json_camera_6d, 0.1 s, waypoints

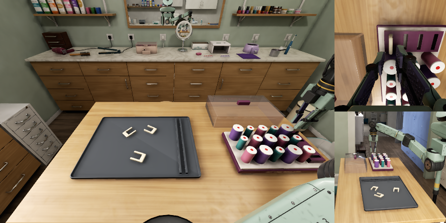R 522 42 519, -1 78 63, 1 63 -78, 22. Base. Camera 474, 0 -78 -63
{"arm": {"position": [0.522, 0.042, 0.519], "rotation": [1.000, 0.002, 0.015, 0.011, 0.627, -0.779], "gripper": 0.022}, "base": [0.000, 0.000, 0.000]}

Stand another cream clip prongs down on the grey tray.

{"arm": {"position": [0.472, 0.027, 0.507], "rotation": [1.000, -0.007, 0.015, 0.016, 0.630, -0.777], "gripper": 0.050}, "base": [0.000, 0.000, 0.000]}
